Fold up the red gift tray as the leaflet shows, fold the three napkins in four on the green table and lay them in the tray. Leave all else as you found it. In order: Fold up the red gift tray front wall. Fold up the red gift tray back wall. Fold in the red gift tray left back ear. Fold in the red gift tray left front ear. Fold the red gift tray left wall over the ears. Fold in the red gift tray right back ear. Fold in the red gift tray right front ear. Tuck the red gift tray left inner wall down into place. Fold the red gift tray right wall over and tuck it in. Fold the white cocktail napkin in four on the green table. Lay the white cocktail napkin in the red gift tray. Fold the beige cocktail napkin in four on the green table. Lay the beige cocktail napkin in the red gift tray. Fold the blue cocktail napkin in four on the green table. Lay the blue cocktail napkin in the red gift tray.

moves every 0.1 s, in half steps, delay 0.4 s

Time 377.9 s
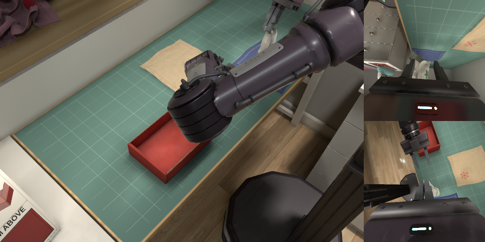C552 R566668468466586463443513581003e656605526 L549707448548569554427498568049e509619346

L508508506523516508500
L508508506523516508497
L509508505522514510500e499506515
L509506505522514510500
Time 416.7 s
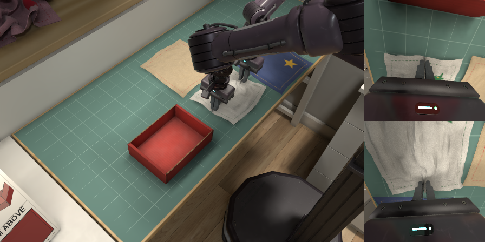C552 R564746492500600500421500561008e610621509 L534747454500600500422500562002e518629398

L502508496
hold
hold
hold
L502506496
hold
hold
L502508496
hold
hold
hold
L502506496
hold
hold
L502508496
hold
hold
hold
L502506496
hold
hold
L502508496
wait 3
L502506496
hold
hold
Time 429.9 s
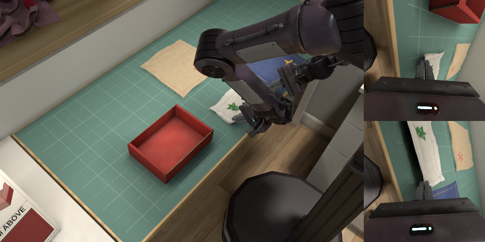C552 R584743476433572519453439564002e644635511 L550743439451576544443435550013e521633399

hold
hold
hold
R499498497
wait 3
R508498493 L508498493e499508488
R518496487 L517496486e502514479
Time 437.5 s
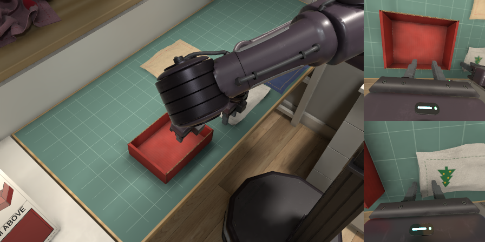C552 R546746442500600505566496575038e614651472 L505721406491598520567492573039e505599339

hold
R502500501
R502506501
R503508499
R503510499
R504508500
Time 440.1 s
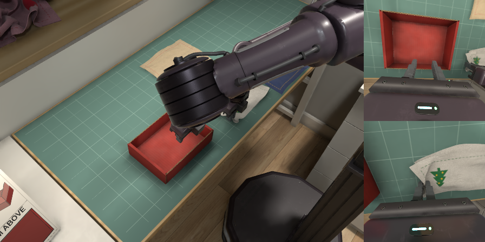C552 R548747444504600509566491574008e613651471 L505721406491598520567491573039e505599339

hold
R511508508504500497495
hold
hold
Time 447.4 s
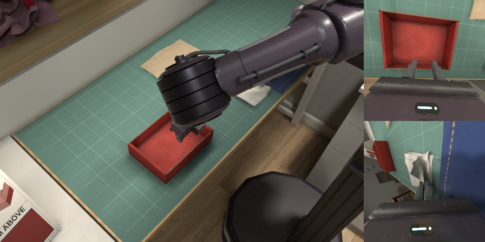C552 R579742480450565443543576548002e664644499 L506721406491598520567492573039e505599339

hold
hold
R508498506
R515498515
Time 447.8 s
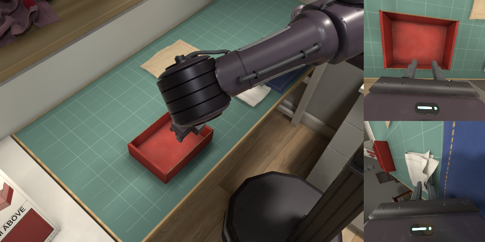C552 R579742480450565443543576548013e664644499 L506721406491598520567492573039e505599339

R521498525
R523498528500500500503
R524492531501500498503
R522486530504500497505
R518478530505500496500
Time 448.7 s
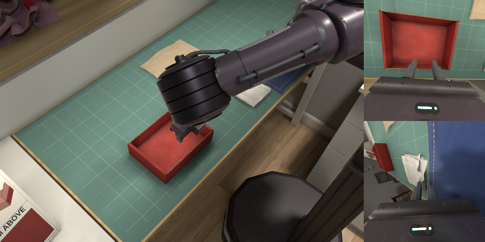C552 R586740490451567444545574550018e667641502 L506721406491598520567492573039e505599339

R508472527515500492507
R505470530518502492500
R503472529519502490505
R499476522518500492500
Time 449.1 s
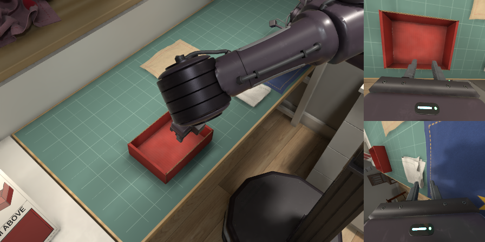C552 R589733497455574451549567556028e673635505 L506721406491598520567492573039e505599339

R499482515514500494500
R501490507
R502496501
hold
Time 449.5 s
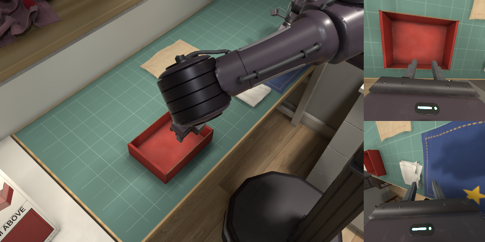C552 R589727503460583462553555564040e677630508 L506721406491598520567492573039e505599339

hold
L515496510501492498500
L530494525500484496503
L547492539499476493500
L558490552500470491500
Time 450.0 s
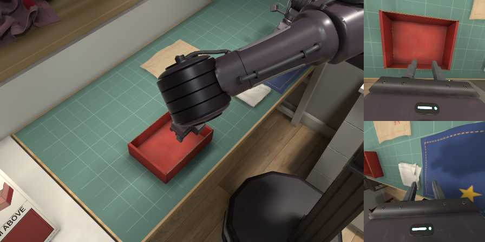C552 R589726504461585465554552566040e677629508 L506721406491598520567492573039e505599339

L564492555500468491500
L563494552498466490500
L561496551498466490500
R501498498 L559498550500466491500e495526565
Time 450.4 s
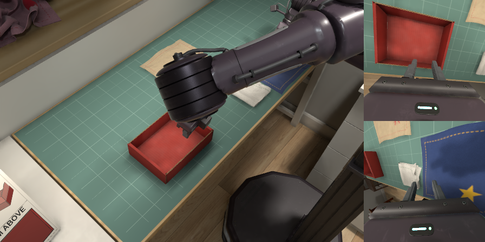C552 R589726504461585465554552566040e677629508 L513720413492598519556489582042e503602346

L559498547499466493500
L559500547497466494503
L559504547498466492500
L557508546498464492504
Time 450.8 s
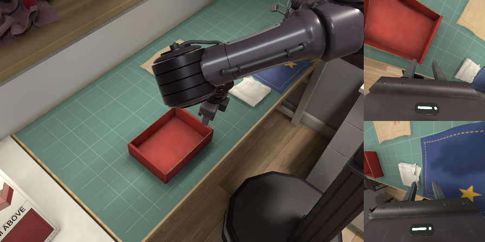C552 R589726504461585465554553566040e677629508 L525719424494598517535486593042e502607355

L557510546498464492500
L557512546497464494505
L556516544497464494500
L556518544498464495500
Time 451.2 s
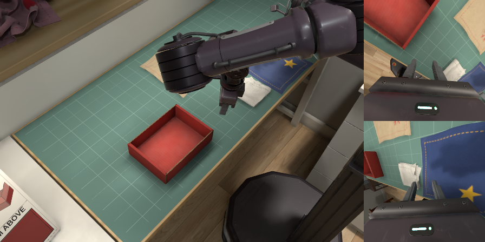C552 R589726504461585465554553566040e677629508 L540720436496599514505487599042e504617373

L552520542498466495500e536534556
L552522539498466495500e538530552
L545522538497466496500
L545522535497468496500
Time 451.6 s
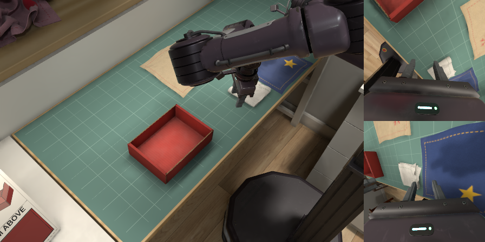C552 R589726504461585465554553566040e677629508 L552723447498599510477490597047e511626386

L543522534497470496500
L541524533496470498500
L539526532495470502500
L539528530496470503500
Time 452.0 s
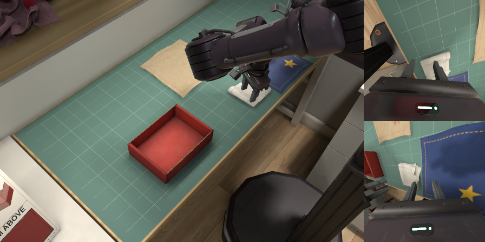C552 R589726504461585465554553566040e677629508 L563728456499600508452493587047e521633397

L531532523497476501500
L519532515499482502500
L508532506
L503532499500498500500
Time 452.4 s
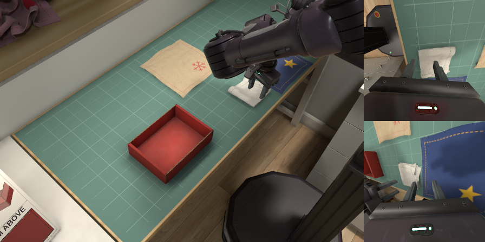C552 R589726504461585465554553566040e677629508 L573734464498600504433496574047e533639406

L499526497
L499516497
L501508498
hold
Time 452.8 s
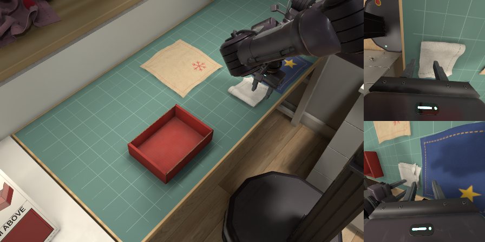C552 R589726504461585465554553566040e677629508 L576742468497600502425496566047e539642409

hold
hold
hold
L499498497
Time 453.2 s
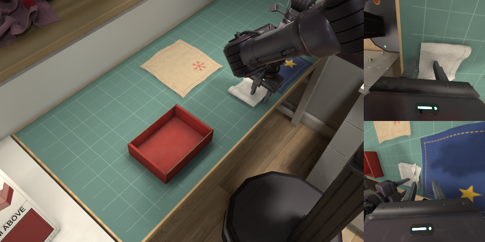C552 R589726504461585465554553566040e677629508 L576745468497600502425496566047e541642409

L497498496
hold
L500498496
hold
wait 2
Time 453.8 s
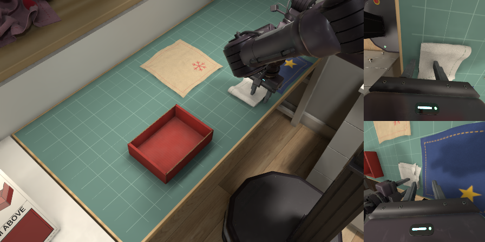C552 R589726504461585465554553566040e677629508 L576745468497600502425496566047e540642409

L501504498
L501508498
L501508498
L499506497
L499508497
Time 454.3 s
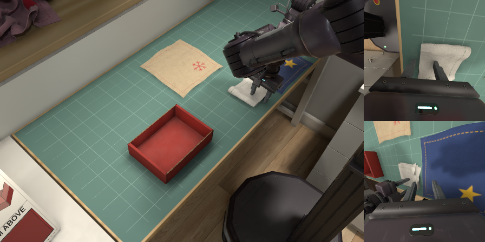C552 R589726504461585465554553566040e677629508 L576745467497600502425496566047e540642409

L499508497500500500495
L498508499
L495508502502500501490
L494506503
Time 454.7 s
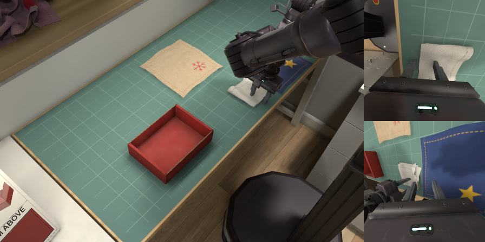C552 R589726504461585465554553566040e677629508 L576747467497600502425496566047e541642409

L492506502501500503489
L493506501
L496506500502500501492
L493506501
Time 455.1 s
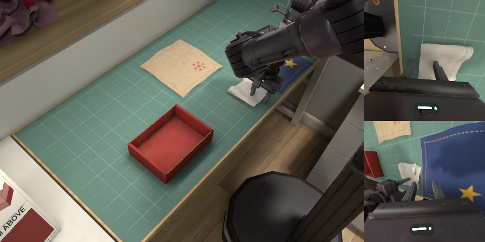C552 R589726504461585465554553566040e677629508 L576747468497600503425496566043e541642409

L494506499502500501495
L493506501503500504500
L494506499503500504495
L493506501
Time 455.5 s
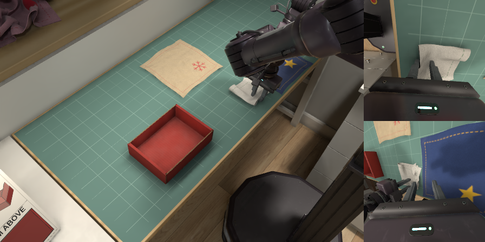C552 R589726504461585465554553566040e677629508 L575747469496600503425494566025e541642409

L490508502502500501493
L489508503
L493506501500500500496
L491506500
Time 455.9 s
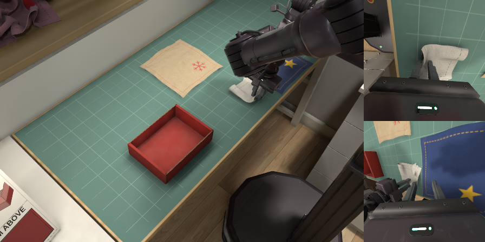C552 R589726504461585465554553566040e677629508 L574747470494600505426492566017e541642409

L493506501
L490506502
hold
hold
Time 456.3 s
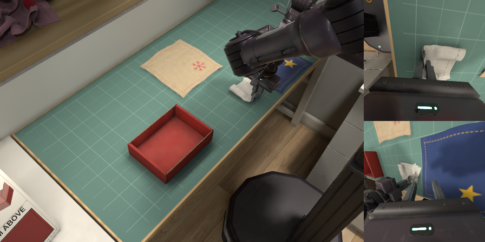C552 R589726504461585465554553566040e677629508 L573746471494600506426492566008e541642410

hold
L494508499
hold
hold
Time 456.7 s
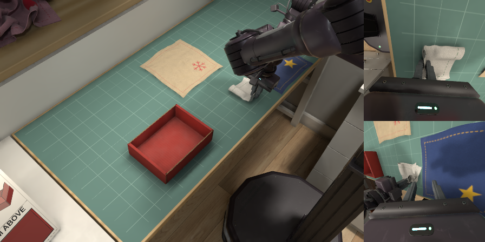C552 R589726504461585465554553566040e677629508 L573746471494600505426492566008e541642410

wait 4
L492506498
hold
hold
hold
L495506497
hold
hold
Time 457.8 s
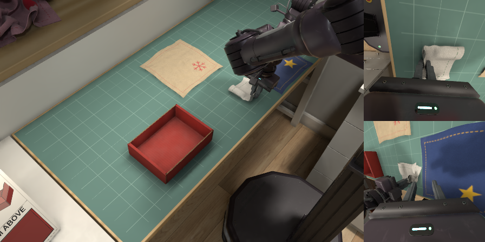C552 R589726504461585465554553566040e677629508 L573746471494600506426492566008e541642410

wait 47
L499498497500500500500
hold
hold
L501500498500500500495
hold
L499500497502500501497
L499500497502500501506
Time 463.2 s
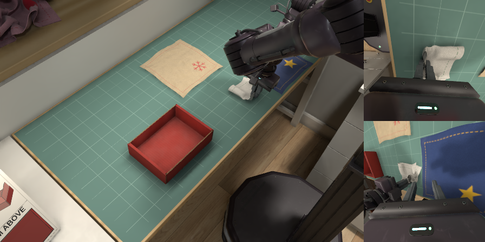C552 R589726505461585464554553566040e677629508 L573746471494600505426492566006e540642410

hold
hold
hold
L499500497500500500490
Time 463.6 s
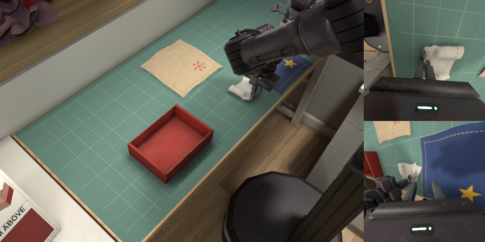C552 R589726504461585465554553566040e677629508 L573746471494600506426492566003e540642410

hold
hold
L499500497500500500510
L501500498500500500504
hold
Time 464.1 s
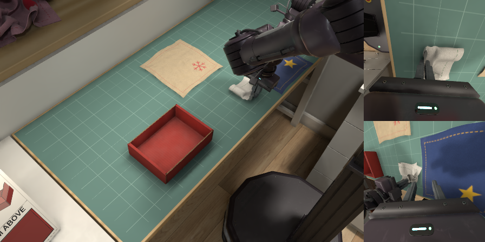C552 R589726504461585465554553566040e677629508 L573746471494600506426492566003e540642410

hold
L499492497
L498486499
L496478500500500500497
L497472501
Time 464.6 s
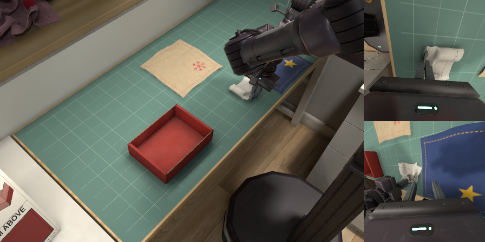C552 R589726504461585465554553566040e677629508 L573746471494600505426492566003e541642410

L496472500498500499504
L496474500
L493472501
L493472501
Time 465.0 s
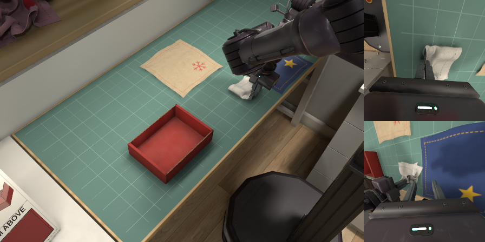C552 R589726504461585464554553566040e677629508 L572743472494600505426492566003e538641409

L493474501499502497500
L493474501499502497497
L490474502498502499500
L489474503498504499500
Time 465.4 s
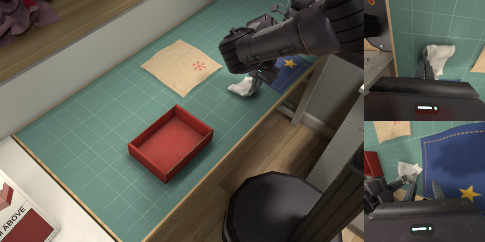C552 R589726504461585464554553566040e677629508 L571737472494600505426493566004e536639409

L492480502500504500509
L494486499500502500500
L496492498
hold
